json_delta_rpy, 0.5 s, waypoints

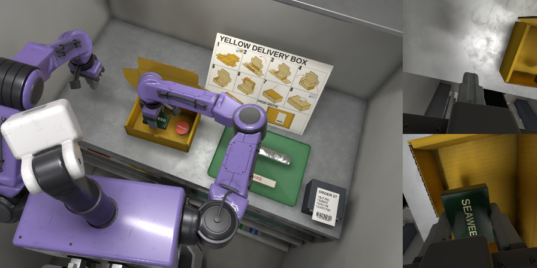R 474 -4 101, 0 0 -100, 98 -18 0, 57. L 520 212 208, 1 0 -100, -18 -98 0, 0. Base. Camera -74 -209 1186, 42 3 -91, 13 -99 3

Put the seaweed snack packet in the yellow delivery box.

{"right": {"position": {"x": 0.4, "y": 0.8, "z": -42.6}, "grip": 0.55}, "left": {"position": {"x": -0.1, "y": 0.1, "z": 0.2}}}
